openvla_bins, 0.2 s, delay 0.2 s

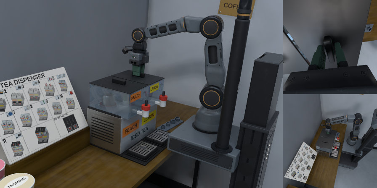R -15 -108 1514, -6 94 33, 53 -25 81, 27. Base. Camera 733, 6 -94 -33

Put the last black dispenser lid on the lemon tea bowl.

147 108 110 128 128 128 181 128 128 128
